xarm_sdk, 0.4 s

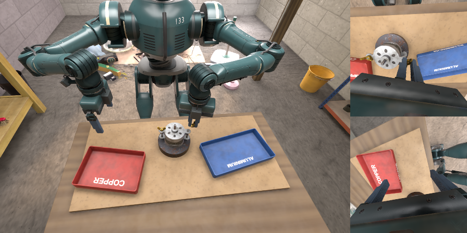R 433 -235 171, 0 -1 -100, -99 13 0, 110. L 470 79 144, -1 0 -100, 27 96 0, 12. Base. Camera 833 -47 633, -63 10 -77, 11 99 4
right.set_servo_cartesian([433.0, -235.2, 171.4, 180.0, -0.4, -97.3])
right.set_gripper_position(850)
left.set_servo_cartesian([470.3, 79.0, 144.4, -179.8, -0.2, 164.5])
left.set_gripper_position(90)
base.move(0.0, 0.0, 0.0)

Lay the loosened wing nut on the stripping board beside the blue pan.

right.set_servo_cartesian([434.1, -228.3, 171.4, 180.0, -0.4, -97.3])
right.set_gripper_position(541)
left.set_servo_cartesian([444.7, 149.5, 119.3, -179.8, -0.1, 135.3])
left.set_gripper_position(3)
